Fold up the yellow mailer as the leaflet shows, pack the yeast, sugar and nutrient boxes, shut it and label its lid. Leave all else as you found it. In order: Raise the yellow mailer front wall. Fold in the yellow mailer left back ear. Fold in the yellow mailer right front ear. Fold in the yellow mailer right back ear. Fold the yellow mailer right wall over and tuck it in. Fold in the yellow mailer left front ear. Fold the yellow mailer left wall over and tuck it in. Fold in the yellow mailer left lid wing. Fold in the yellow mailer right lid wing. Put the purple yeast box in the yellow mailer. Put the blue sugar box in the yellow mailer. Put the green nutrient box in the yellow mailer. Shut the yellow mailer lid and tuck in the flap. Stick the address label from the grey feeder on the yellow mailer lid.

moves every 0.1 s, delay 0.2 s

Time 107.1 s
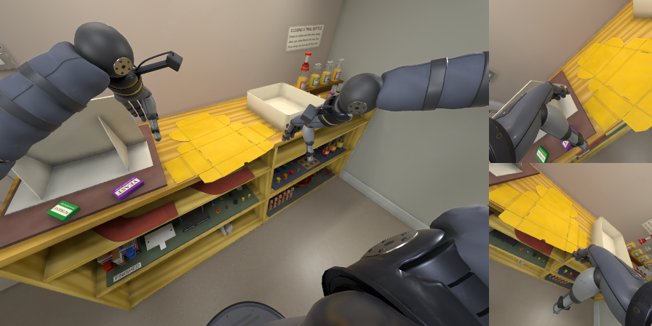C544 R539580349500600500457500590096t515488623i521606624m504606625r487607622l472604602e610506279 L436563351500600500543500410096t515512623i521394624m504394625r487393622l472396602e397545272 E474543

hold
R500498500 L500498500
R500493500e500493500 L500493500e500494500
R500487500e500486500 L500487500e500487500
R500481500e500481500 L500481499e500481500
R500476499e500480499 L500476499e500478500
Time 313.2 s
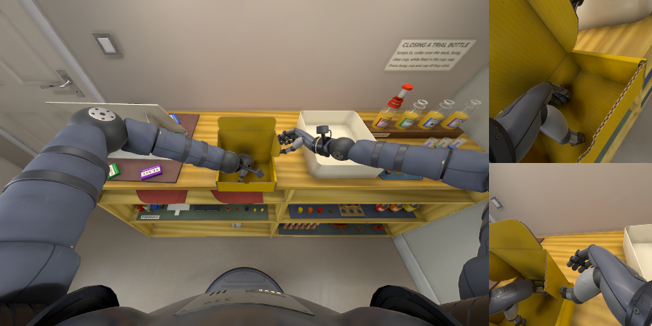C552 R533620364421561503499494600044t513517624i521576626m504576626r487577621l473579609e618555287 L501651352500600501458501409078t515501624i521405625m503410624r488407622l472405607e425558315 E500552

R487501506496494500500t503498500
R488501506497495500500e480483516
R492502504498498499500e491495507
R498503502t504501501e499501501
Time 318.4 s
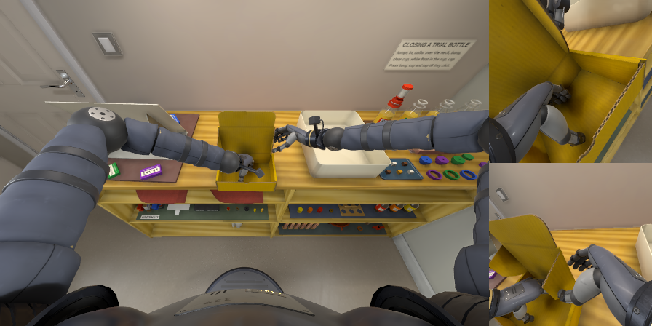C552 R529619366422562495493500600054t515511624i521580626m503580626r488581622l472583609e609544296 L501651352500600501458501409080t515501624i520406625m504407624r488406622l472405607e425558315 E500552

R511502504499504500500
R511502505499505500500t500502500
R511502505500505501500
R509502504500504500500
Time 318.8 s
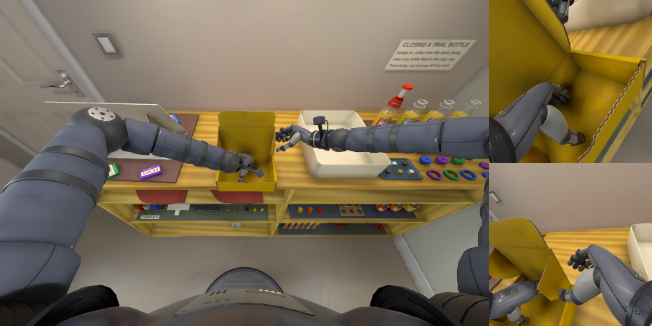C552 R534619367421562499499500600052t515513624i521580626m503580626r488581622l472583609e613546292 L501651352500600501458501409080t515501624i520406625m504407624r488406622l472405607e425558315 E500552

hold
R500502503
hold
R501502500500499499500t500497500i500504500m501503500r500503500l500503500 L498514498496499502500
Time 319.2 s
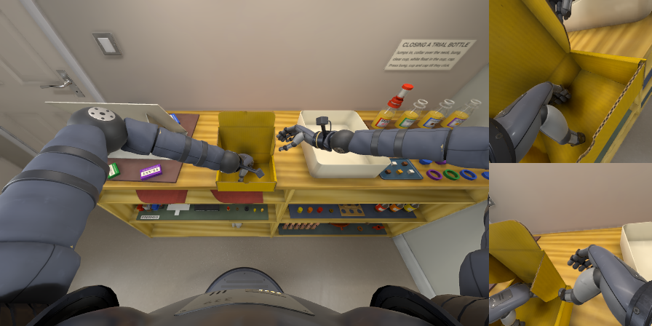C552 R536619368421562502503500600052t515513624i521580626m503580626r488581622l472583609e615549290 L501651352500600501458501409080t515501624i520406625m504407624r488406622l472405607e425558315 E500552

R510499481501496490500t500489500i500512500m501512500r500512500l500511499 L501512498496493502500e511503502
R520496459502493479500t500488500i500513500m500513500r500512500l500511498 L505509498497486501500
R526495446502491472500e531489457 L507506498497483502500e513512501
R526496442502490471500e530499455 L508503499496482502500e514517501
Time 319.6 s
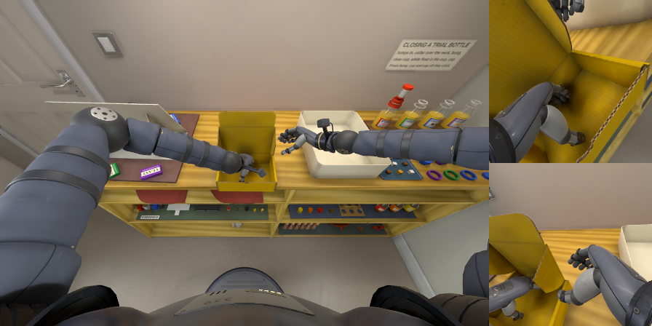C552 R540619359432573500498498600070t515505625i521590626m504590626r488591622l472593608e621546283 L502651351501600501467501406078t514500624i521408626m504408624r488406622l472405607e427559314 E500552

R524496441502490471500t500498500e525503455 L508501502496483501500i501498500e510519499
R522496444502491471500 L508500504497485501500i501497499e509519498
R514497464501494481500 L504500507498490501500
R505499487 L501500506499496500500
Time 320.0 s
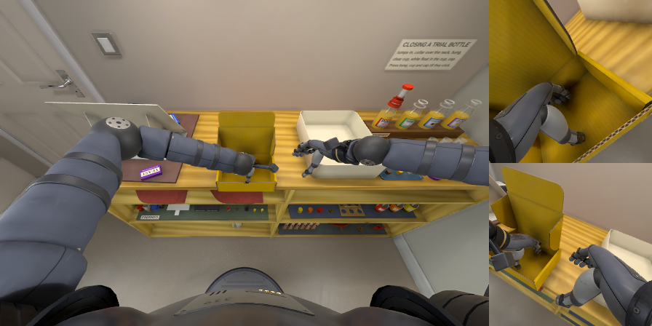C552 R552618334468595496484499599078t515500624i521593626m504594626r488593622l472595607e631546264 L505651351500600498490498400078t515500624i521407626m504407625r488406622l472405607e431566314 E500552

hold
R500501501499499499500 Li500501500
hold
hold
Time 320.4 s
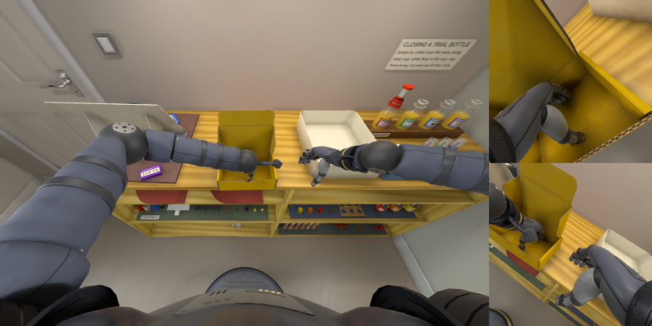C552 R554617330474596495482500598079t515500625i521593626m504594626r488593622l472595607e632546262 L505651353500600498494498400078t515500624i521406625m504407625r488406622l472405607e432567313 E500552

R500500499 L500500504501499500500m500499501
R500500499 L500501510503499500500
L500501515502499500500m499500500
L500501517
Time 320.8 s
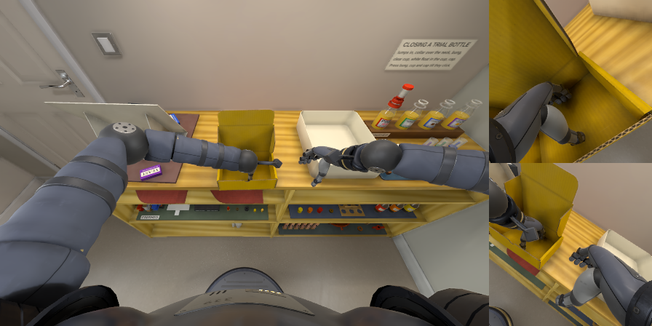C552 R554617330475597495481500598079t515500625i521593626m504594626r488593622l472595607e632546262 L505651355500600500495499400078t515500624i521407625m504406626r488406622l472405607e433568314 E500552

L500501519500499500500
L500500518
L500500512500499499500m501500500
hold
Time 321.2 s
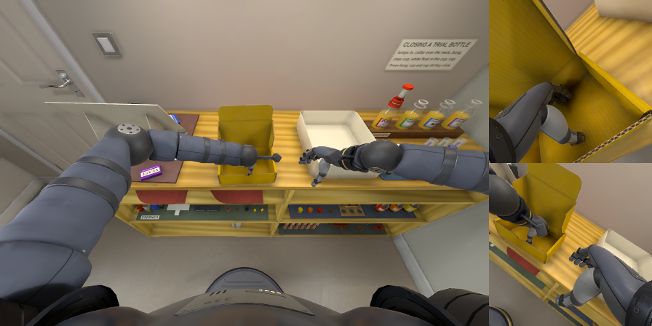C552 R554617330474597495481500598079t515500625i521593626m504594626r488593622l472595607e632546262 L506651362499600500496500400078t515500624i521407625m503407625r488406622l472405607e435568314 E500552

L499500500500500500500
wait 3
R499500499
R499499497 L500499499
L500499498
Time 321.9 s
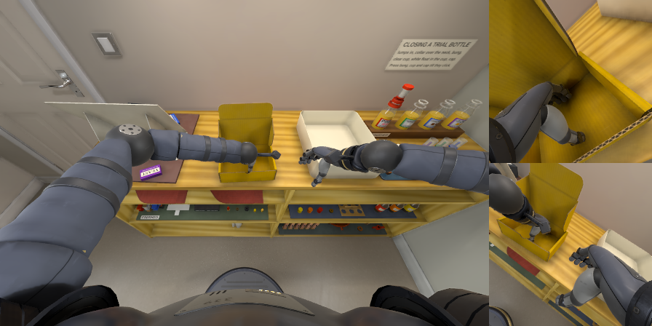C552 R554617330474597495481500598079t515500625i521593626m504594626r488593622l472595607e632546262 L505651363500600500496500400078t515500624i521407625m504407625r488406622l472405607e435568314 E500552

R500499499
hold
hold
L499481497e494484502
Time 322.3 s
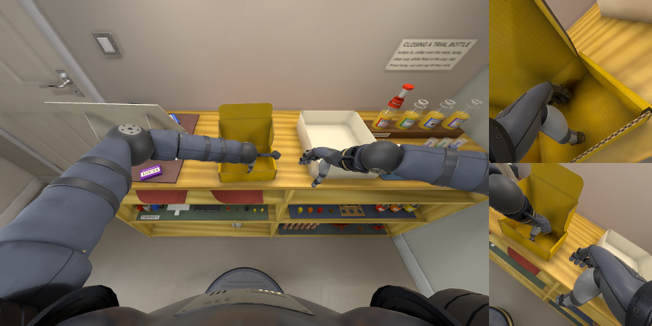C552 R553617329474597495481500598079t515500625i521593626m504594626r488593622l472595607e632546261 L505650363500600500496500400078t515500624i521407625m504407625r488406622l472405607e435568314 E500552

L498462493500501500500e488473503
L497453488e485471502
Re501503499 L494457481500502500500e481473500
L487463470500504500500e475475497
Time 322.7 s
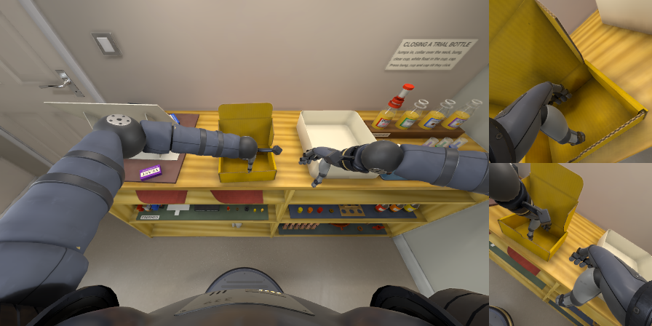C552 R553617329474597495481500598079t515500625i521593626m504594626r488593622l472595607e632546261 L505638360500600500496500400078t515500624i521407625m504407625r488406622l472405607e430560314 E500552

L479470461500504500500t500496500i500504500m500504500r500504500l500503501e466477494
L465479462499501500500t500491501i500505501m500502500e461484489
Re499498501 L452488469499497500500t500497500i500503500m500503500r500502500e454489484
L443493476499493500500r500501500e451491479
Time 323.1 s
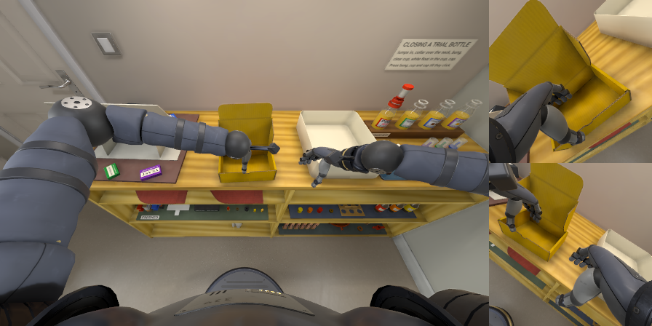C552 R553617329474597495481500598079t515500625i521593626m504594626r488593622l472595607e632547261 L498626348500600501491501400074t515498624i521409625m504409625r488408622l472408608e421552313 E500552

Re501504498 L439496479499491500500e449495474
L438496483500490500500e450496469
L438498485499490501500e451496465
L439496490499491501500e455497461
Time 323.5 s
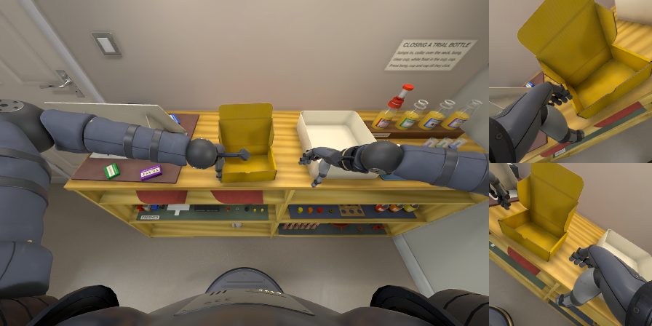C552 R553617329474597495481500598079t515500625i521594626m504594626r488593622l472595607e632547261 L471622337501600501504501400070t515496624i521411625m504410625r488410622l473411609e395548301 E500552

L439496496500491500500e458499457
L440497504500491500500e463498457
R500499500 L440496510500491500500
L441496517499491501500
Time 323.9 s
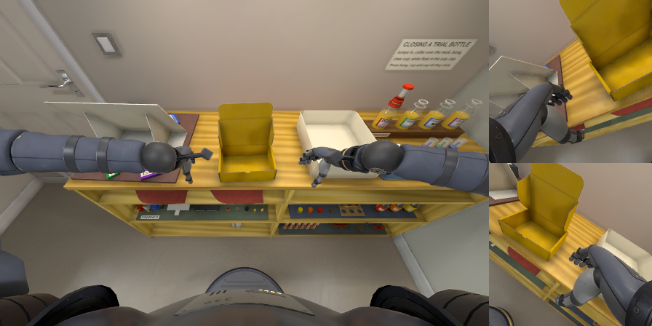C552 R553617329474597495481500598079t515500625i521594626m504594626r488593622l472595607e633547261 L445621335501600500517500401070t515496624i521411625m504410625r488410622l473411609e377547283 E500552

L442496522499491501500
L443496527500491500500e489499478
L442496528501491500500e491499481
L442496528501491500500e495499488
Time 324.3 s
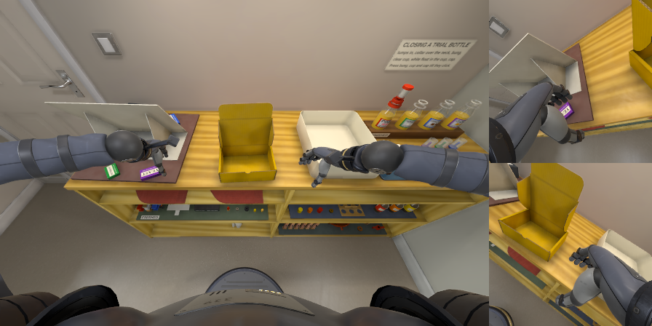C552 R553617329474597495481500598079t515500625i521594626m504594626r488593622l472595607e632547261 L420619344500600499530499405070t515496624i521411625m504410625r488410622l473411609e368547270 E500552

L446496525500491500500
L466497516500494501500
L488499506
hold
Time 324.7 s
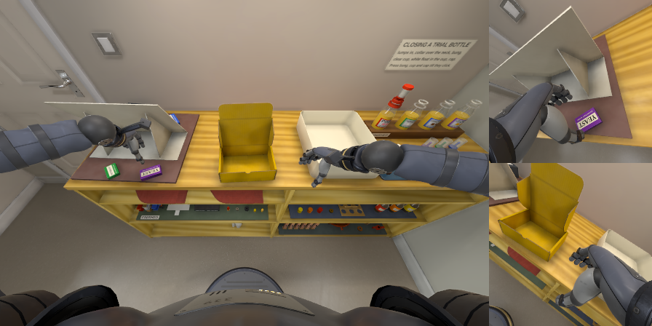C552 R554617329475597495481500598079t515500625i521594626m504594626r488593622l472595607e633547261 L399618354501600500541499409070t515496624i521411625m504410625r488410622l473411609e367547266 E500552

hold
hold
hold
L500518497t500501500i500499500r500499500
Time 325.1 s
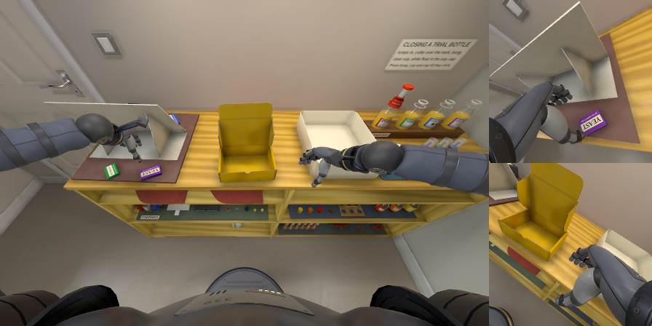C552 R553617329474597495481500598079t515500625i521594626m504594626r488593622l472595607e632547261 L399618354500600500541500409070t515496624i521411625m504410625r488410622l473411609e367547266 E500552

L501536495500501500500
L501545496
L500542499
L500538500e506508513
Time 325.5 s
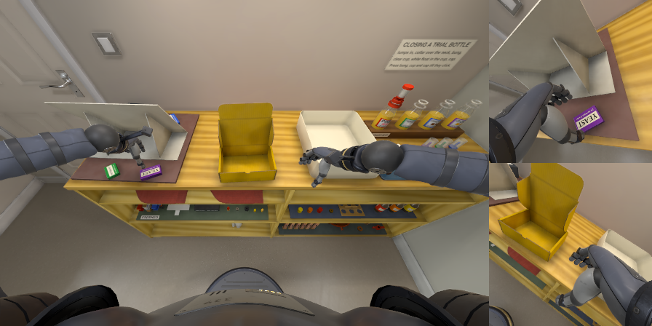C552 R553617329474597495481500598079t515500625i521594626m504594626r488593622l472595607e632547261 L399630353500600500540500408071t515496624i521410625m504410625r488409622l473411609e367550268 E500552

L500533500
L500527500
L500523499
L500513500
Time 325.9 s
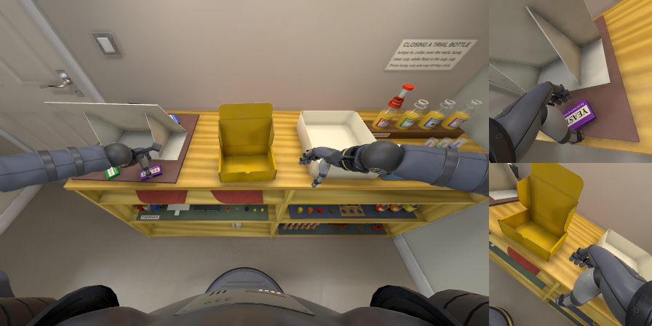C552 R553617329474597495481500598079t515500625i521594626m504594626r488593622l472595607e632547261 L399644353500600500540500409071t515496624i521410625m504410625r488409622l473411609e370554273 E500552

hold
hold
Lt500495500i500506500m500504500r500504500l500502500
Lt500494500m500505500l500503500
Lt500494500i500506500m500505500r500505500l499502500
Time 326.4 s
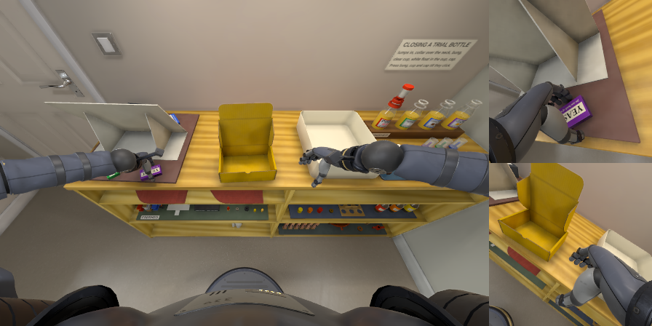C552 R553617329474597495481500598079t515500625i521594626m504594626r488593622l472595607e632547261 L399648353500600500540500408071t515496624i521410625m504410625r488409622l473411609e371556274 E500552

Lt500495500i500506500m500505500r500505500l499499499
Lt500495500i500506500m500505500r500505500l499497498
Lt500495500i500505500m500505500r500505500l499497498
Lt500495500i500505500m500505500r500505500l499492498
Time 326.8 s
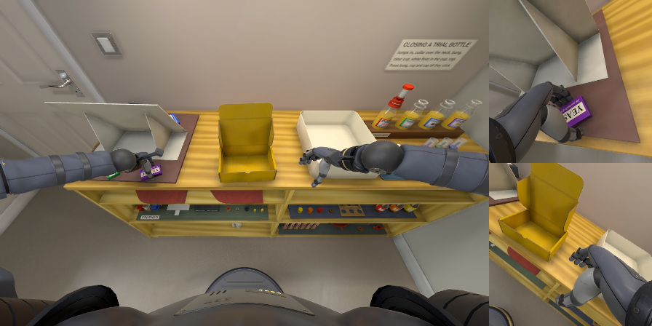C552 R553617329474597495481500598079t515500625i521594626m504594626r488593622l472595607e633547261 L399648353500600500540500408057t515489624i521418625m504417625r488416622l473418611e371556274 E500552

Lt500496500i500505500m500505500r500505500
Lt500501500i500500501m500505500r500505500
Lt500499500i499500500m499500500r500506500
Lt500493500i500502500m500500499
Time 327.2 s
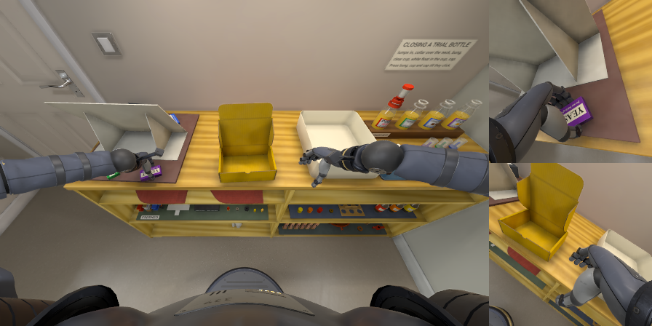C552 R553617329474597495481500598079t515500625i521594626m504594626r488593622l472595607e632547261 L399648353500600500540500408049t515486624i521423625m504422626r488422622l472411609e371556274 E500552

Lt500488499i500505499m500501499r500501500
Lt500487498i500505499m500503499r500502499
Li500506499r500503499
Li500507499m500504499
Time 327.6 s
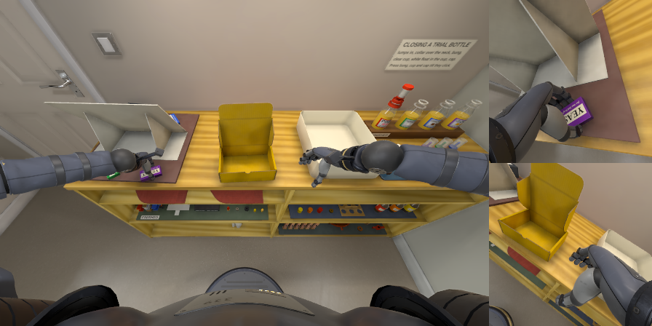C552 R553617329474597495481500598079t515500625i521594626m504594626r488593622l472595607e632547261 L399648353500600500540500408047t515485624i521423625m504423625r488423622l472410609e371556274 E500552

Lt500489499
hold
L500497500m500503500r500502500
L500480500
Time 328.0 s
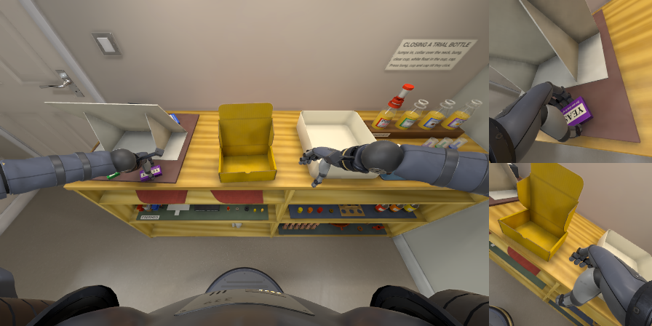C552 R553617329474597495481500598079t515500625i521594626m504594626r488593622l472595607e633547261 L399648353500600500540500409047t516485624i521424625m504423625r488424622l472410609e371556273 E500552

L500460500
L502451499
L504453499500501500500e495484488
L513462499500502500500e498486495
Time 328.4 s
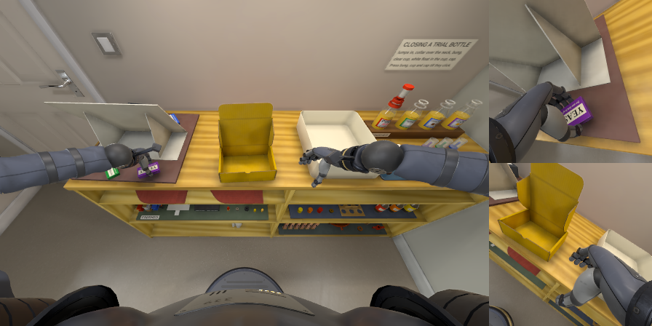C552 R554617329474597495481500598079t515500625i521594626m504594626r488593622l472595607e633547261 L399637353500600500540500409047t516485624i521424625m504423625r487424622l472410609e368552269 E500552

L524472498500504500500
L537485497499506500500
L547493497500507500500
L553499496500508500500e514496526
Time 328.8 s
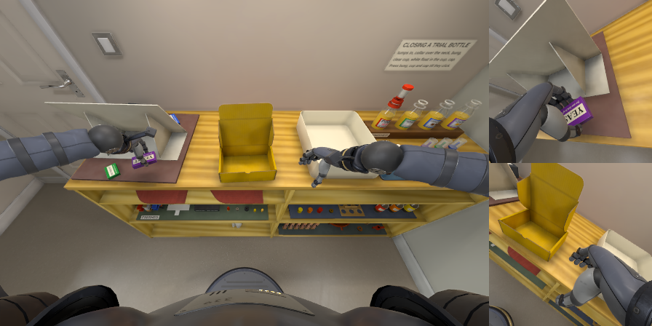C552 R554617329474597495481500598079t515500625i521594626m504594626r488593622l472595607e633547261 L405623352500600500538500407047t516485624i521424625m504423625r487424622l472410609e368548268 E500552

L555501495500509499500e516496527
L556501495500509499500e519497529
L556502495500509500500e522498531
L556501495500509500500
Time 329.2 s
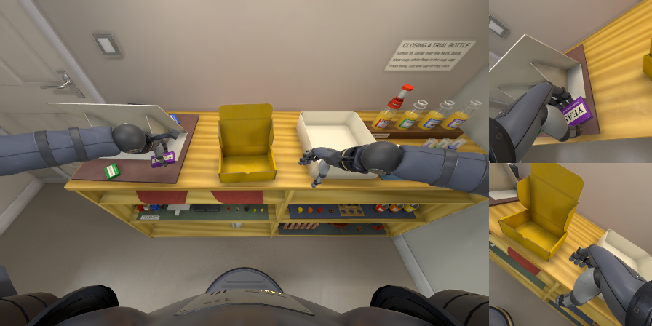C552 R553617329475597495481500598079t515500625i521594626m504594626r488593622l472595607e632547261 L429622350500600500525500403047t516485624i521424625m504423625r487424622l472410609e375546281 E500552

L556501495499508500500
L556501495500509500500e531501531
L556501495500509499500e534499530
L556501495500509499500
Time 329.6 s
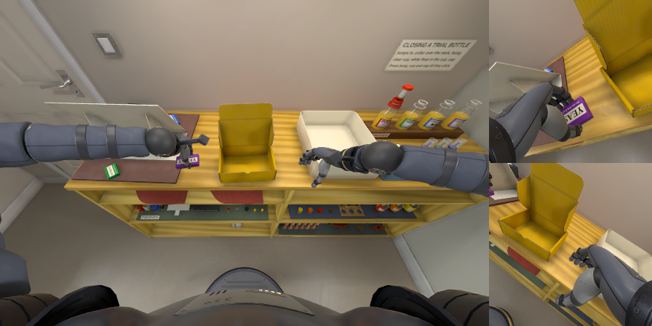C552 R554617329475597495481500598079t515500625i521594626m504594626r488593622l472595607e633547261 L453622348500600500513500401047t516485624i521424625m504423625r487424622l472410609e387547294 E500552

L556501495500509500500
L555502495500508500500t499488498r501503499e542505525
L555501495500508500500e541503522
L553501497500509500500e543503519
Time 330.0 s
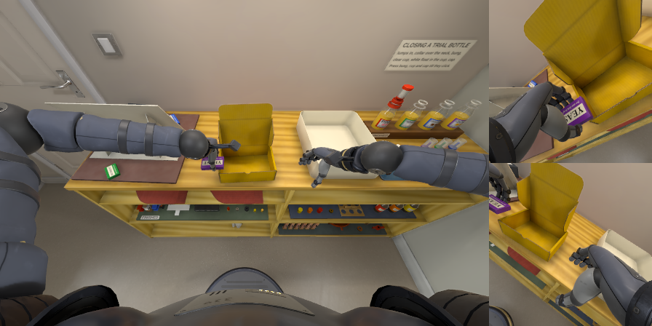C552 R554617329475597495481500598079t515500625i521594626m504594626r488593622l472595607e632547261 L477623346500600500499500400047t516485624i521424625m504423625r487424622l472410609e404548306 E500552

L550502499500508499500e539504515
L538506508500506499500e533506511
L525509519500504500500
L511512531
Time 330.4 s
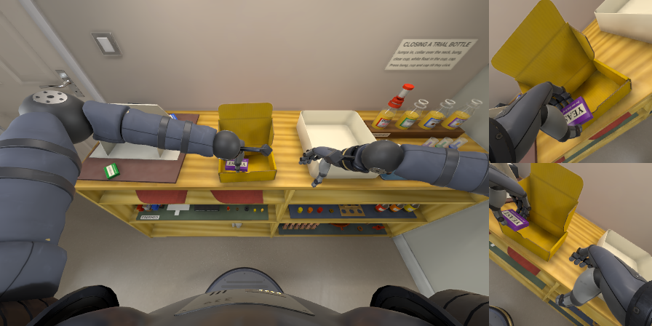C552 R553616329474597495481500598079t515500625i521594626m504594626r488593622l472595607e632547261 L499623345500600499488499401046t515485624i521424625m504423625r488424621l472410609e420549313 E500552

L501515534501501499500
L497510524
hold
hold
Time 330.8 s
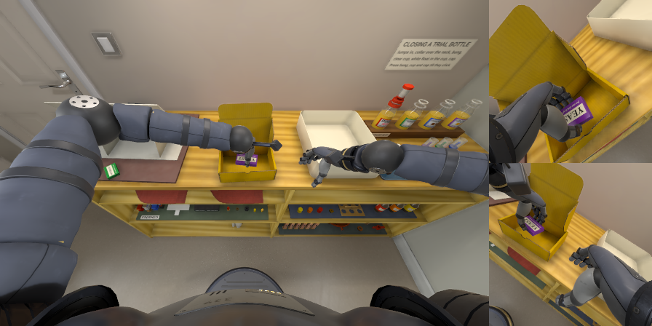C552 R553617329474597495481500598079t515500625i521594626m504594626r488593622l472595607e632547261 L503629357500600500485500401046t515485624i521424625m504423625r488424621l472410609e425553314 E500552

Li499506499r500502500
hold
hold
L500513502
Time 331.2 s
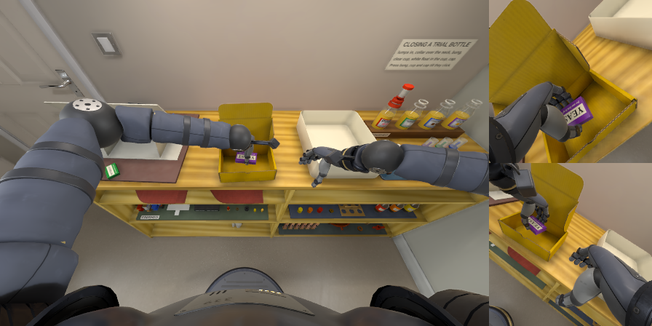C552 R553617329474597495481500598079t515500625i521594626m504594626r488593622l472595607e632547261 L503629358500600500485500401046t515485624i521424625m504423625r488424622l472410609e424554314 E500552

L500526502e507512501
L500533502
L500531503500499500500
L500528501
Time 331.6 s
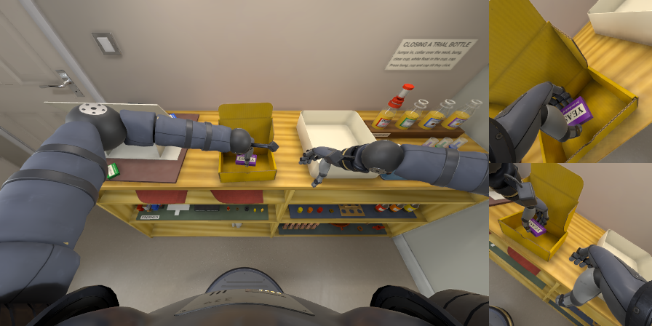C552 R553617329474597495481500598079t515500625i521594626m504594626r488593622l472595607e633547261 L503636359500600500485500401046t515485624i520424625m504423625r488424622l472410609e427558314 E500552

L499522501
L499517500
L500513500
L500507500
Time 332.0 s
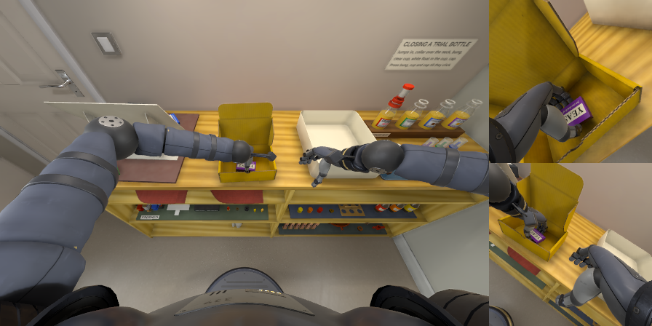C552 R553617329474597495481500598079t515500625i521594626m504594626r488593622l472595607e632547261 L503647359500600500485500401046t515485624i520424625m504423625r488424622l472410609e428565313 E500552

hold
hold
Lt500491499i500504499r500502500
L500501500t500497500i500502500m500501500r500501500
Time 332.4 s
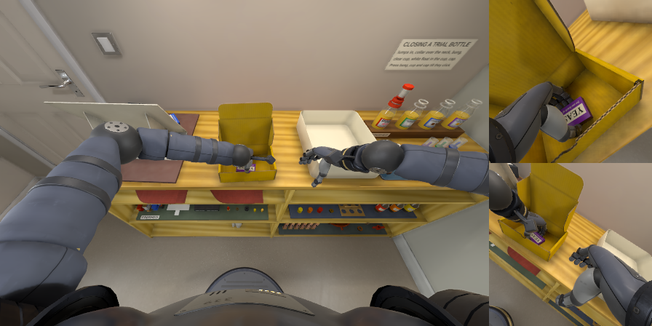C552 R553617329474597495481500598079t515500625i521594626m504594626r488593622l472595607e632547261 L503650359500600500485500401048t515486624i520423625m504423625r488423622l472410609e429566313 E500552

Lt500501500i500499500m500499500r500499500l500499500
Lt500502500i500498500m500498500r500498500l500498499
Lt500503500i500497500m500496500r500496500l500496499
Lt500504500i500496500m500495500r500495500l500495498
Lt500506500i500493500m500493500r500492500l500494498
Lt500504500l500498499
Ll500502501
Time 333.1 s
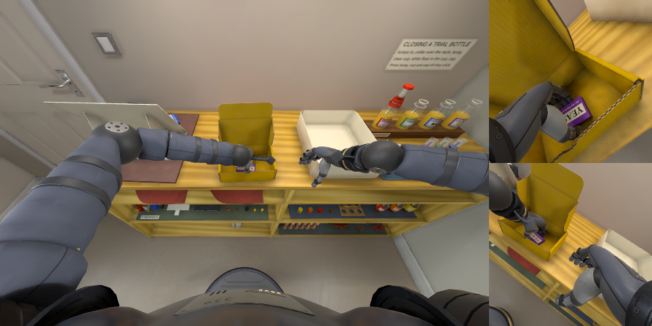C552 R553617329474597495481500598079t515500625i521594626m504594626r488593622l472595607e632547261 L503650359500600500485500401058t515490624i521418625m504417625r488418622l472405607e429566313 E500552

Ll500504502
R503499499501499499500t500502500i500498500m500498500r500499500l500499501 Ll500504501
R517495498502497498500t500508501i500497501 Ll500503501
R532491496502495496500t500502500i500498500 L500496499l500502501
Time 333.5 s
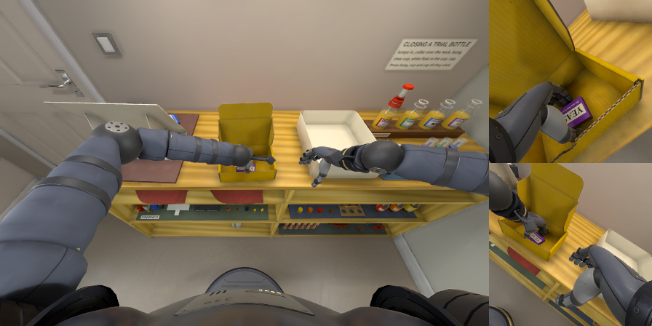C552 R554617329475597495481500598078t515500625i521593626m504593626r488593622l472595607e633547260 L503650359500600500485500401063t515493624i521415625m504414625r488414622l473409609e429566313 E500552

R541488495503495495500t500509500i500496500m500498499 L500480499e497483502
R542488494503494494500t500497499i500500499m500500499 L500462499
R541488495503494494500 L500454498
R541488496503494494500 L500455494l500499500
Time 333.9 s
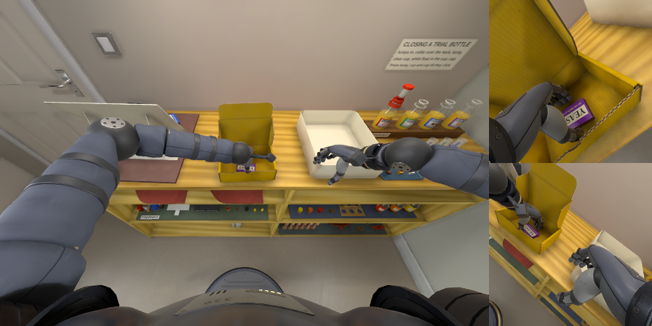C552 R570613327482598497474498596068t515507625i521589626m504591625r488593622l473592608e636550245 L503642359500600500485500401063t515493624i521415625m504414625r488414622l473411609e427561314 E500552

R541488495502494494500t500498500 L500462479e491474500
R541488495502494494500 L497470465499501501500l500501500
R541488495503494494500 L482480466499502502500l500501500
R541488495503494494500 L464487476499504503500l500499500
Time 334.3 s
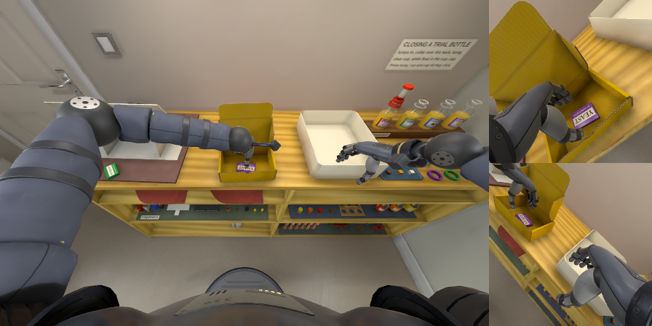C552 R588607325490599500465497594074t515502624i521591625m504592625r488593622l473592608e637554232 L502626351500600500485500401063t515493624i521414625m504414625r488414622l473412610e423550313 E500552

R540488495503494494500 L447493487498505504500l500498499e453486482
R540488496503494494500 L438496495498506504500e447486475
R541488496503494494500 L436497497498507504500l499498499e447488470
R541489495502494494500 L437497496497507505500l499498499e449491466
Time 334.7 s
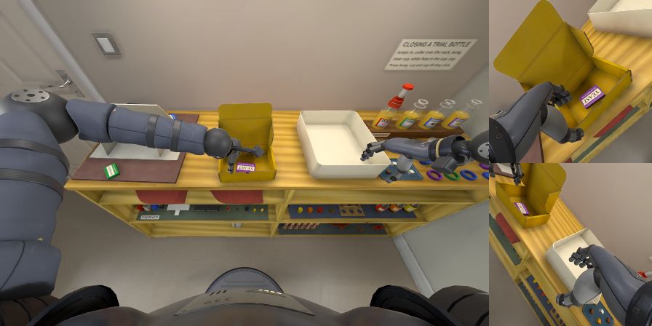C552 R603603324497600504458495591074t515502624i521591625m504592625r488593622l473592608e637557225 L486622344496600499480498402063t515493624i521414625m504414625r488414622l474414610e410547309 E500552

R542488495502494494500 L437495497497508506500l499498499e453490463
R542489495503494495500 L441497497497509506500e460492463
R541488495503494494500 L463498498498506504500l500498499e476494476
R538489495502494494500 L487499500
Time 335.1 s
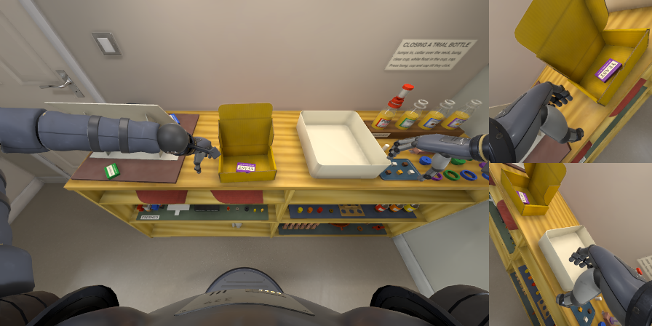C552 R624597321505600508449495586074t515502624i521591625m504592625r488593622l473592608e636559220 L456620343487599496467492406063t515493624i521414625m504414625r488414622l474417611e384541291 E500552

R525494498 L500499501
R510499500500499499500
Ll499496499
hold
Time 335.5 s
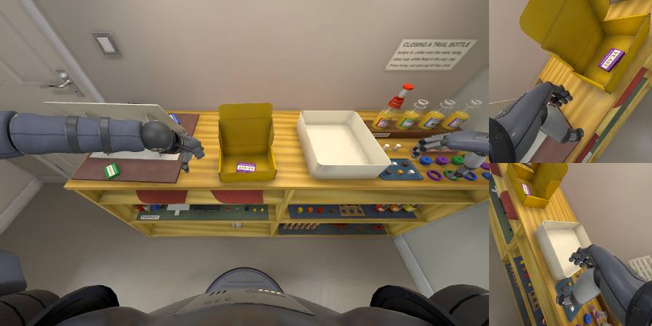C552 R634595320509599511444496583074t515502624i521591625m504592625r488593622l473592608e636560219 L452620343486599496466491407063t515493624i521414625m504414625r488414622l474418611e382540289 E500552

hold
Ll499498499
R501499500 L500498500
R500492500e500493500 L500492500e500492500
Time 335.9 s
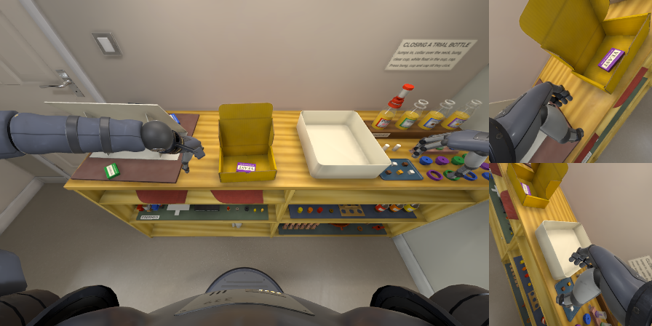C552 R634594320510599511444497583074t515502624i521591625m504592625r488593622l473592608e636560220 L452620343486599496466491407063t515493624i521414625m504414625r488414622l474417611e383540289 E500552

R499483500e500484500 L500483500l499496499e500483500
R499476500e500479500 L500476500e500478500
R500474499e500478500 L499474499e499477499
R500475500e500477500 L500475500e499476499
